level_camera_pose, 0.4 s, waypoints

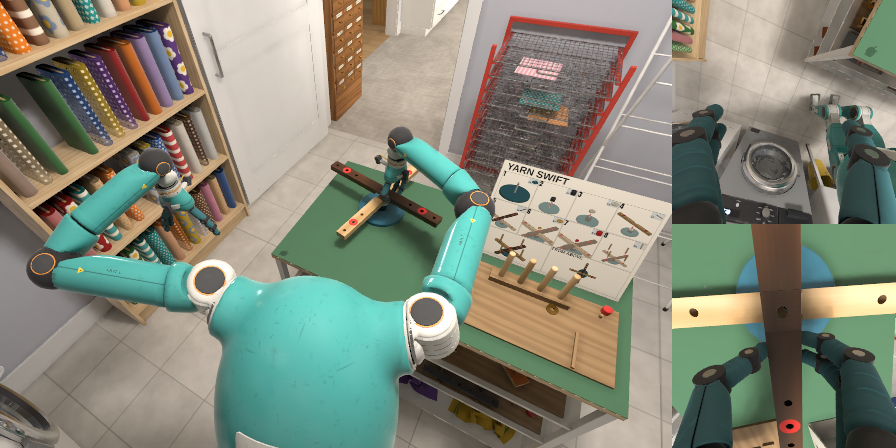R 146 847 862, -3 100 5, 68 -2 74, 30, tips 0 -23 144, 12 23 146, -12 24 146. L -452 745 656, 0 100 0, 98 0 -20, 126, tips 0 75 145, 12 -74 147, -12 -74 147. Base. Camera 955, -4 75 66, 100 5 0
R537712465497600505568498574030t500500500i500500500m500500500 L387686414500600500598500480126t500500500i500500500m500500500 B500500500

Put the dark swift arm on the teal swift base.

R538715467497600504568499574015t500530486i500476491m500474490
